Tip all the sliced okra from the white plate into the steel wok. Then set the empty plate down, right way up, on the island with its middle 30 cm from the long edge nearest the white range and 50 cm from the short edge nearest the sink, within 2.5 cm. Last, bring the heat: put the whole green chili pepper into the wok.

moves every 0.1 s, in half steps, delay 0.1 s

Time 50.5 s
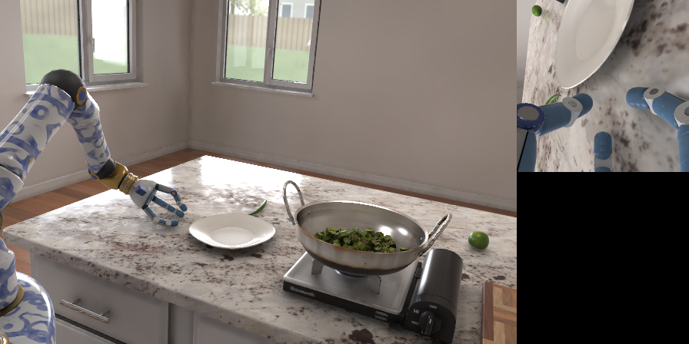C517 R455631554589545491456589510040t500481647i528516647m472516647e397542505

hold
hold
R501500487498494500500
R503500473498488498500
R506498452497480496500
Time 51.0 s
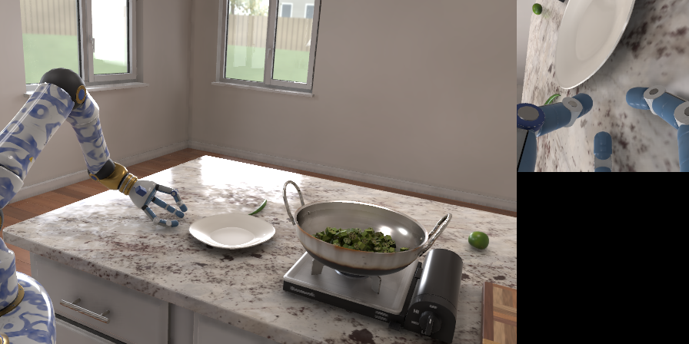C517 R455631551590544494456590507040t500481647i528516647m472516647e397539503

R509496435497474496500e505454456
R511496424495470497500
R513498424496470499500
R519506435496478499500
R528512449496486499500
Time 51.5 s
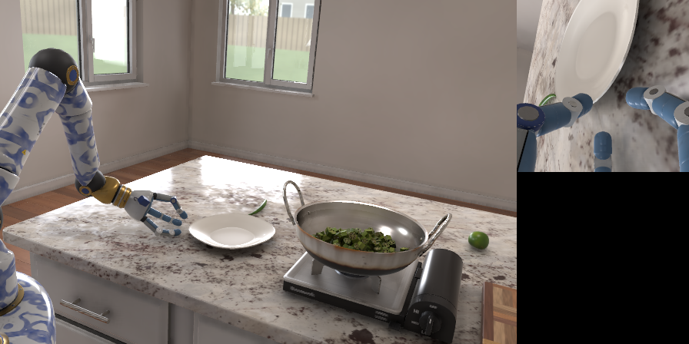C517 R458630536590542514458591495040t500481647i528516647m472516647e397530494

R537516472
R536514488
R535510499500500500500
R531506504
R528506506i501503500
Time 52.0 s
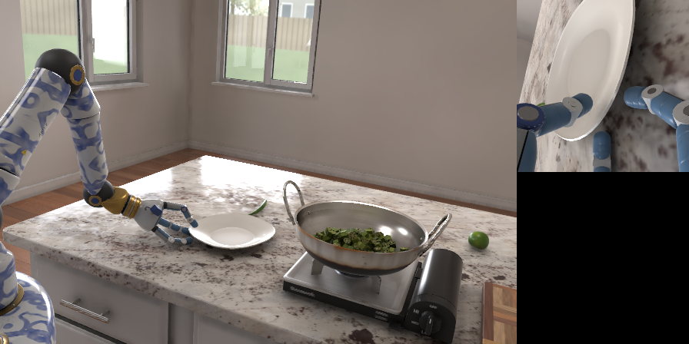C517 R467633531589542517458591492038t500481647i527514646m472514647e402530492

R528504506i501505501m501504500
R526504505i501508501m501505500
R526506505i502510501m501507500
R519506504i501511501m500508501
R515506503i501512501m499509501
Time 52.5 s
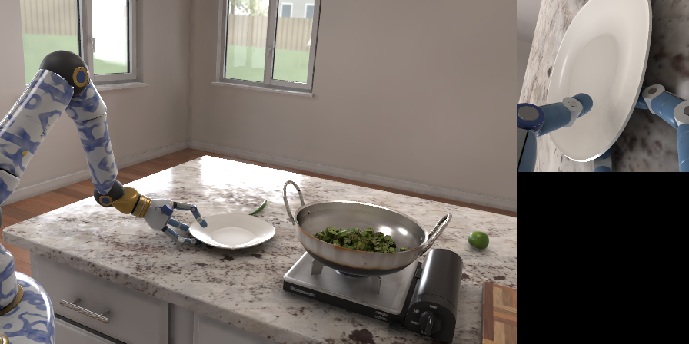C517 R472633532589543517458590492039t500481647i528515647m473516646e404531492

hold
R509510502
hold
hold
Rt500520494i493494502m507494502
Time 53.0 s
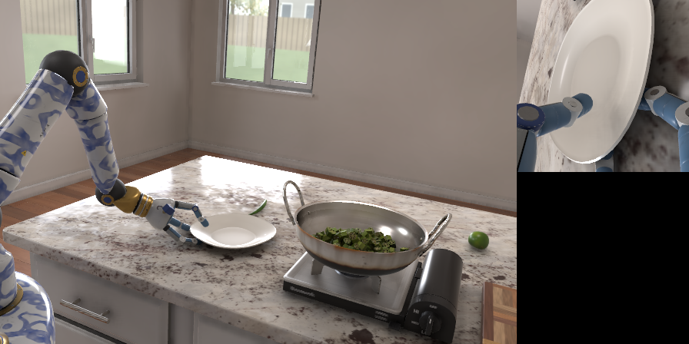C517 R473632532589543517458590492040t500481647i528517647m473518646e404531491

Rt500527485
R509510502t500526484
Rt500523482i496499501m503498501
Rt500522482i497497501m502495500
Rt500521482i497495501m502494500
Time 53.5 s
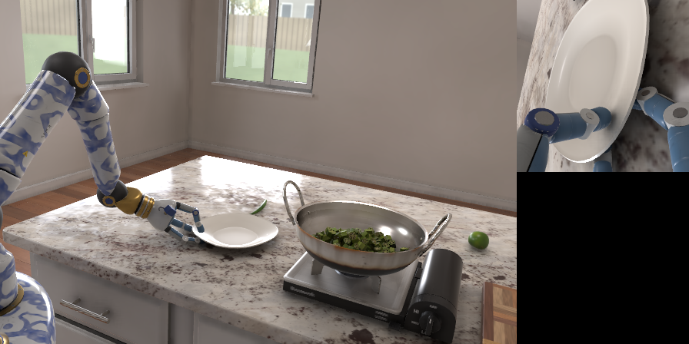C517 R473633532589542517458591492022t500501639i524514650m476514649e405531492

Ri497493500m502492499
Rm501492499
hold
hold
R500500502
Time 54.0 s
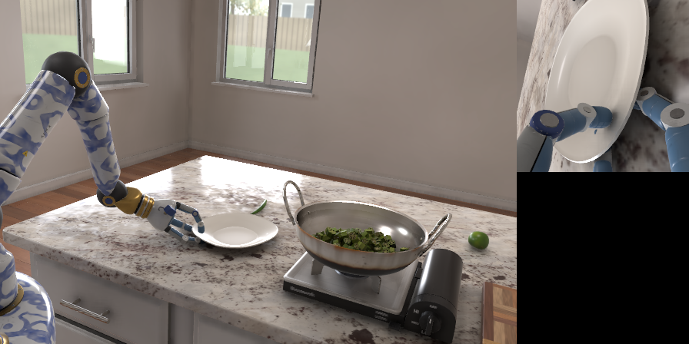C517 R473633532589542517458591492021t500501640i524513650m476514650e405531492

R498494502
R493484504501500496500
R485476505501500494500i496492499
R477472507501500494500t500516485i495489499m502488498
R471476506i494489499
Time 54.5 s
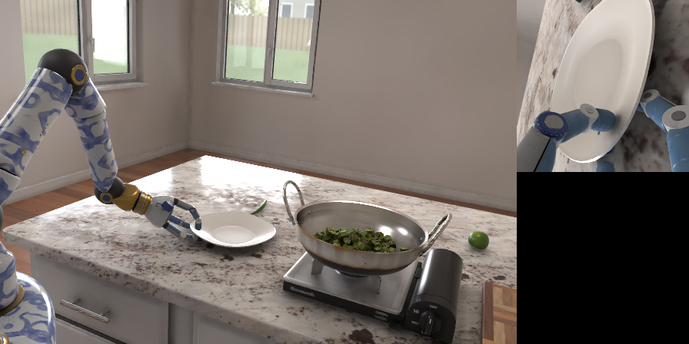C517 R471629533590541517460591492029t500505637i524519652m475518650e402529490

R462488506502500498500t500514487i492487499m503486498e489494498
R461500508t500513488i490486498m505485497
R469510507500500500500t500512489i490486498m506485496
R478516505500500502500
R488518502500500502500
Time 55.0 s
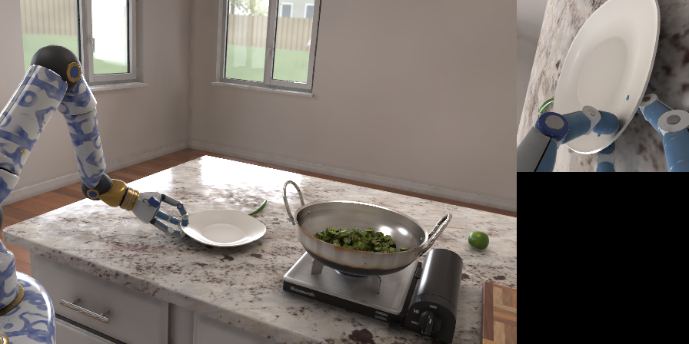C517 R463630534589541517459591492030t500507635i522521653m475518650e400529491

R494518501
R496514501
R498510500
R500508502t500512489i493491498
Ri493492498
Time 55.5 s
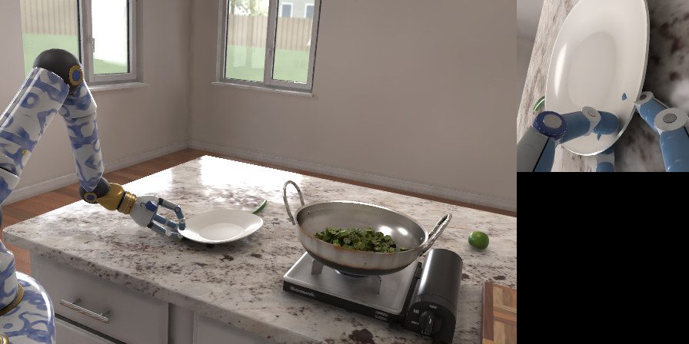C517 R462632534589542517459591492027t500506635i522517653m475518650e400530493

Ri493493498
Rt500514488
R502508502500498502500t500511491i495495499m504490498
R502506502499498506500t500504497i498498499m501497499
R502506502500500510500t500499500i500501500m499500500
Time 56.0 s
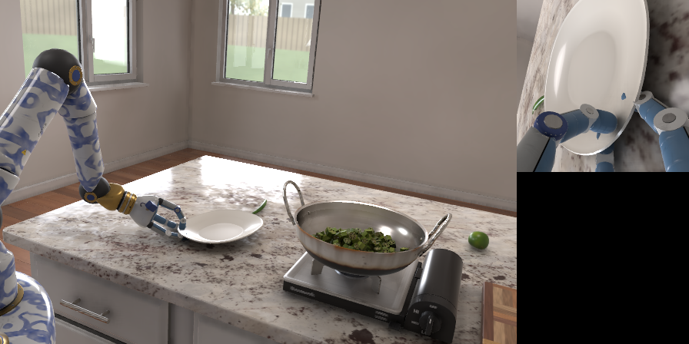C517 R462632534589543517458590491026t500505635i522516653m474517650e400530492

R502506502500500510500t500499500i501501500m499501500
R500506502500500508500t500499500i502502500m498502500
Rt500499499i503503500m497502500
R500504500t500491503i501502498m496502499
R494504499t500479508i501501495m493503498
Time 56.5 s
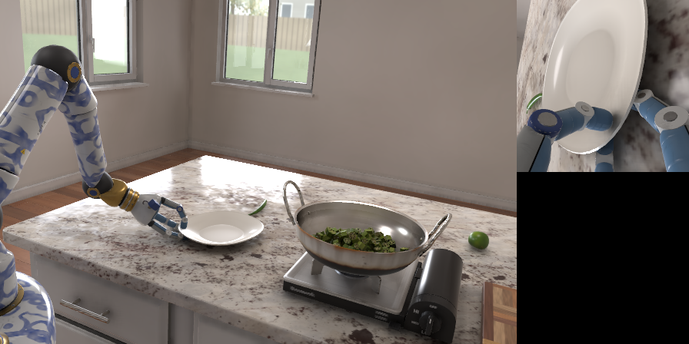C517 R462632534586548517453588491024t500499637i523515652m473517650e400528490

R487504497t500471508i503501493m489505496
R474500495t500474506i508503492m484509496
R464498493t500484503i508504497m482511496
R460498492i506502500m485511497
R460500492498500502500i502501502m489510498
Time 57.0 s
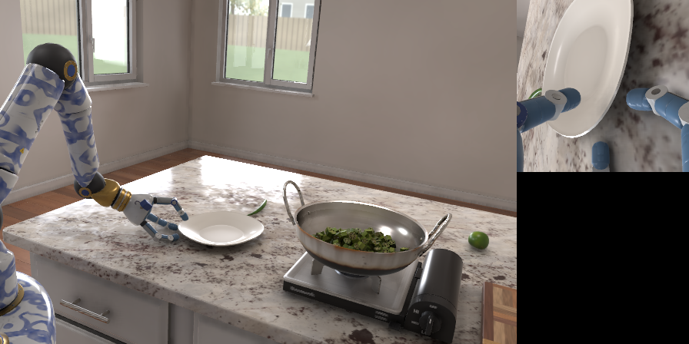C517 R455632533586548517453588492061t500467646i530518645m456522644e397527490

R468502492t500499501m494508500
R479500496m497508501
R489502498m499507502
Rm501507502
Rm502507503
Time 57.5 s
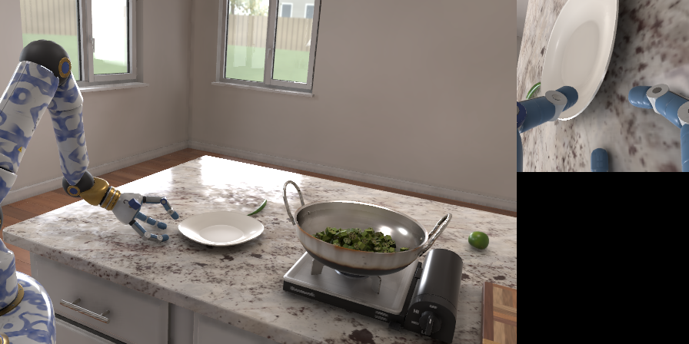C517 R450632532586548517452587492065t500466647i530517646m453523645e395526490

Rm503507502
Rm504507502
Rm505508501
Rm506508501
Rm506508501
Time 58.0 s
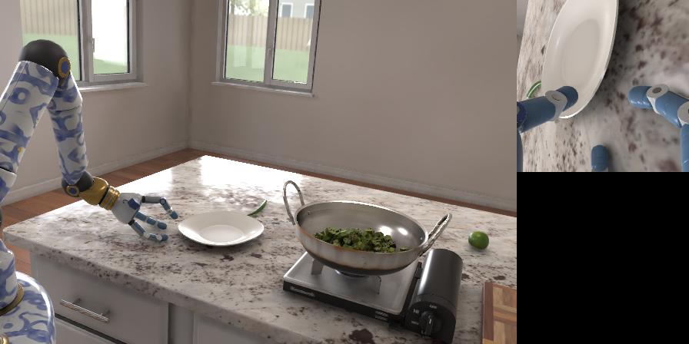C517 R450631533586549517452587492063t500466647i530517646m454522647e395526489

Rm507509501
Rm508509500
Rm508509500
Rm508509500
Rm507510500
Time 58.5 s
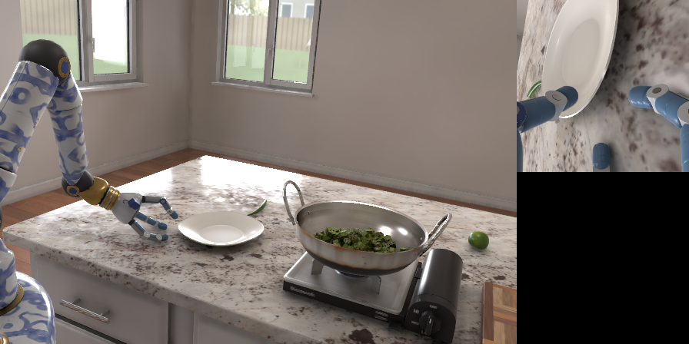C517 R450631533586549517452587492062t500466647i530517646m458522647e395526489

Rm507510500
Rm506510499
Rm506510499
Rt500502499m506507499
R501498496t500507500i495497500m507499500
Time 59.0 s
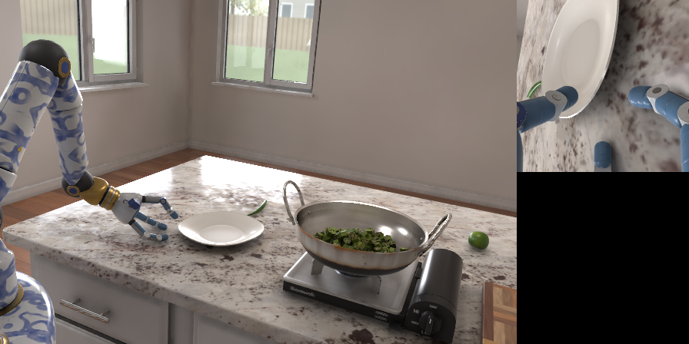C517 R450631533586548517452587492060t500466647i530517646m460523647e395526489

R499486496496498499500t500511500i490494500m510495500
R500468500498494498500t500505500m510493500
R503452505498490500500t500505500i496498500m509492500
R518444517500484500500i497498500m510493500
R537440529500478500500m501499500
